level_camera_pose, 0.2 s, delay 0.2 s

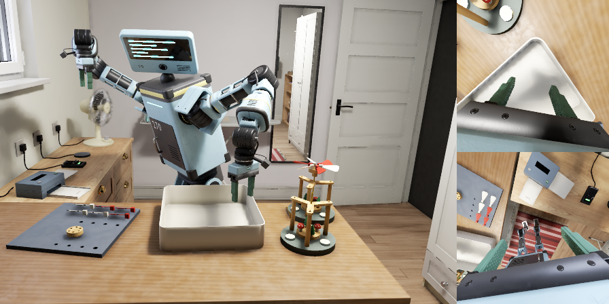R -642 176 1706, 0 100 0, -58 0 82, 110. L 68 492 1217, 1 100 -1, -71 0 -71, 70. Base. Camera 666, 1 27 96, 100 -3 0
R340544676500600500442500582110 L517623554501600499429500429070 B500500500

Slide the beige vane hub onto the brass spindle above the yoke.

L489626553500600500429500429070
